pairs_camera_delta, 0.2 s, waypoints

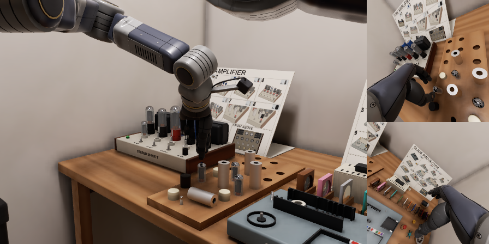R 402 -94 476, 0 98 22, 69 -15 71, 96, tips 15 -12 123, 21 106 124, 4 106 125, -13 107 122, -28 104 102. L 45 69 824, 0 98 22, -7 22 -97, 30, tips 14 -24 124, 23 -69 125, 6 -69 125, -10 -40 66, -22 -39 60. Base. Camera 342, 0 -98 -22

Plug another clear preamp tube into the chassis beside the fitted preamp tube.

R: position x=+0 y=+0 z=+0 | L: position x=+0 y=+10 z=+1 grip=-1 thumb thumb_x=+0 thumb_y=+0 thumb_z=+0 index index_x=+0 index_y=+0 index_z=+0 middle middle_x=+0 middle_y=+1 middle_z=+0 ring ring_x=+0 ring_y=+0 ring_z=+0 little little_x=+0 little_y=+0 little_z=+0 | base forward=+0 left=+0 turn_left=+0.0
